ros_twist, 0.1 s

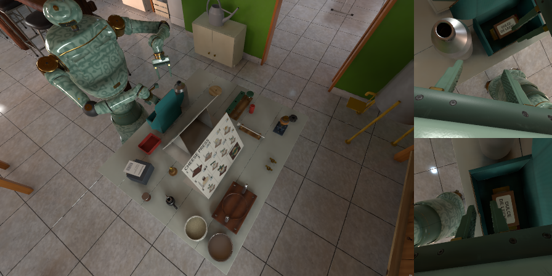R 482 66 135, -2 40 -91, 100 2 -1, 26. L 443 216 239, 33 -27 -91, -63 -78 0, 69. Base. Camera 1301 -422 1156, -32 38 -87, 81 58 -4

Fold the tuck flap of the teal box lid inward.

right_twist: {linear: {x: -0.044, y: 0.031, z: -0.043}, angular: {x: 0.00, y: 0.00, z: 0.00}}
right_gripper: {position: 0.026}
left_twist: {linear: {x: 0.000, y: 0.000, z: 0.000}, angular: {x: 0.00, y: 0.00, z: 0.00}}
left_gripper: {position: 0.069}
cmd_vel: {linear: {x: 0.000, y: 0.000}, angular: {z: 0.00}}
